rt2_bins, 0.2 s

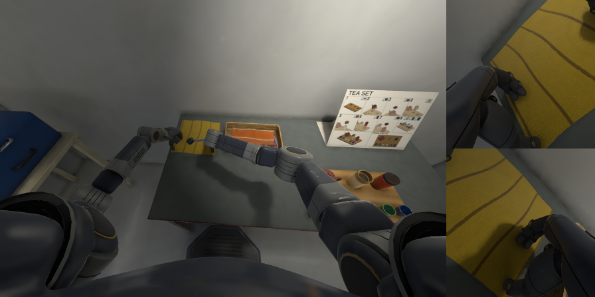R 577 87 15, 1 -2 -100, 99 13 0, 57, tips 15 11 124, 23 83 126, 6 81 125, -10 40 66, -22 39 59. L 589 290 15, 3 1 -100, -97 24 -2, 64, tips 15 -2 124, 23 -80 125, 6 -81 125, -10 -40 66, -21 -39 60. Base. Head 3 56. Camera 102 4 695, 56 3 -83, 5 -100 0

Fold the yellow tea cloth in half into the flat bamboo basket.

0 129 128 128 128 128 128 126 128 129 128 128 126 128 128 126 128 128 128 128 128 128 128 131 128 128 128 128 128 133 128 128 128 128 130 128 128 130 128 128 128 128 128 128 128 128 128 128 128 128
